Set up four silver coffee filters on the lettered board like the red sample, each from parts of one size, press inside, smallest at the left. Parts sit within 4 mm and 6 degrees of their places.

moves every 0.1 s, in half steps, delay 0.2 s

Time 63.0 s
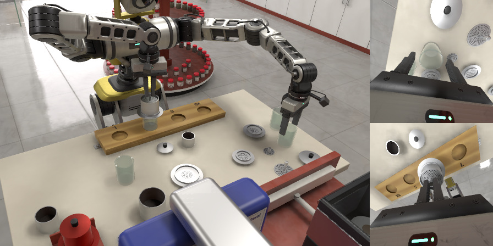C536 R477646490500600500404500473010e413575459 L600668479500600500430500428077e573604546

R500520500e504502499 L500512500
R500512500e504498501 L500508500
R500504500
hold
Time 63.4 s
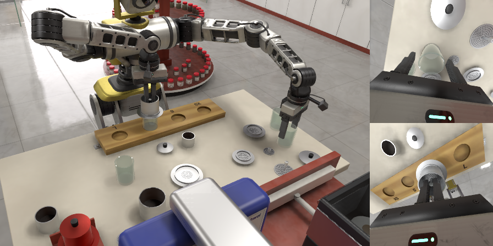C536 R476651490500600500404500473010e415576459 L600671479500600500430500428077e573605545

L500502500500500500469
hold
L500500500
hold
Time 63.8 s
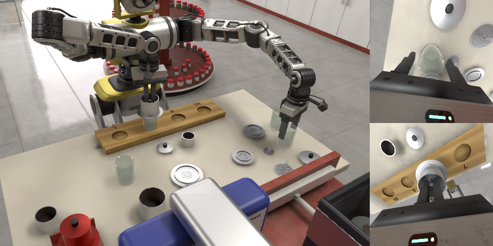C536 R477651490500600500404500473010e415576459 L600671479500600500430500428057e573605545

hold
hold
R500502500500500500510
hold
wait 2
